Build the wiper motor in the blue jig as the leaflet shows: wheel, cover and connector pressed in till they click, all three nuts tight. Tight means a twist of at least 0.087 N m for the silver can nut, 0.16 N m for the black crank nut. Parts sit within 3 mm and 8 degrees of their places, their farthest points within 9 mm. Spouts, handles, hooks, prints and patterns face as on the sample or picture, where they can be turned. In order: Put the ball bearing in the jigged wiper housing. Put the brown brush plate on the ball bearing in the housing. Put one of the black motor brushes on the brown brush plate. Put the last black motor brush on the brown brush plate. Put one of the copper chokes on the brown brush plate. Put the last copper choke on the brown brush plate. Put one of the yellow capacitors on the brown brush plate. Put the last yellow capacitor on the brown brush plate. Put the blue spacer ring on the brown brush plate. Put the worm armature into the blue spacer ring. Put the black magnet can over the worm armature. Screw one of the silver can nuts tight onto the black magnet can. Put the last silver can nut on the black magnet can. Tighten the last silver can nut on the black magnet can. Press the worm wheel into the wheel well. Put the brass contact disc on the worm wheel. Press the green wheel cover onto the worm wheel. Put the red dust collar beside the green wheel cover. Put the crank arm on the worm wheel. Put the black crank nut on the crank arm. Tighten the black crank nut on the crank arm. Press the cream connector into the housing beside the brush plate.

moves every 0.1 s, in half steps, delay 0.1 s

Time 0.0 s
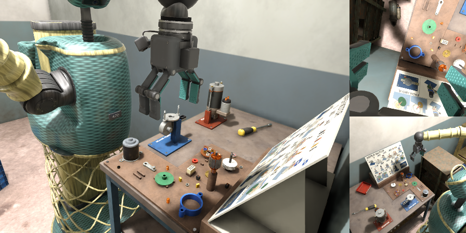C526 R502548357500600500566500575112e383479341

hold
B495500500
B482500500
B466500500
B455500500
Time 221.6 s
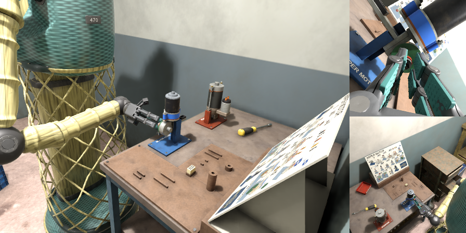C526 R488602447576500435450435442015e382595382

R520470524
R510498514
R493528493
R482540477
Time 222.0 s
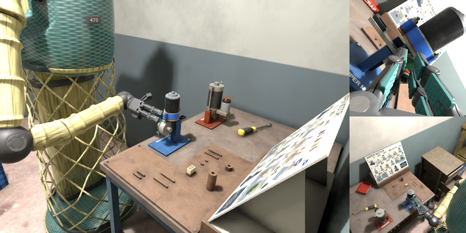C526 R489601449575499434450436443015e384596385

R480532476
R488502486
R503476505
R517466521
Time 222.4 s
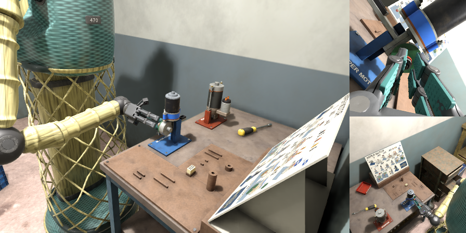C526 R488603447576500435450435442016e381595382

R518472523e521508522
R510496514
R496522497
R487532483
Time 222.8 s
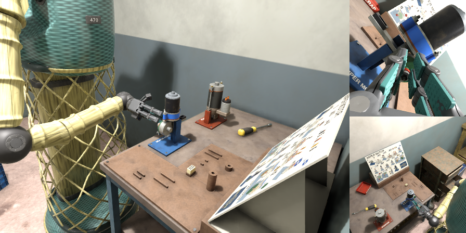C526 R490600450576500434450436442015e384596385

R485524481
R490502488
R504478503
R513470517
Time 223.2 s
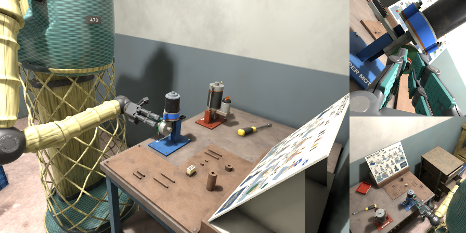C526 R489601448576500435450435442015e382595383

R517476519
R510498512
R496522497e487504504
R485532483
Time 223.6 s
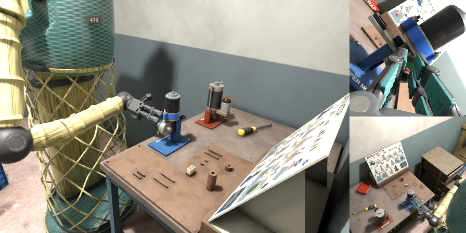C526 R490601449576499434450436442015e384596385

R483524481
R490502486
R504478503
R513470519
